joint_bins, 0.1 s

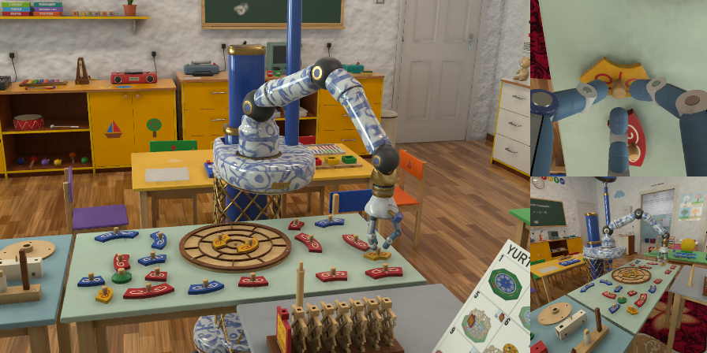R joints -30 60 -6 76 8 46 135, 542 243 788, -1 -1 -100, -41 -91 1, 23, tips 0 -20 146, 17 10 146, -16 9 146. Torso joints 532. Base. Camera 1965 -417 1480, -93 21 -31, 22 98 1

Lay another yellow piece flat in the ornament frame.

128 129 128 128 128 127 128 27 128 129 128 128 128 128 129 128 128 128 128 128 128
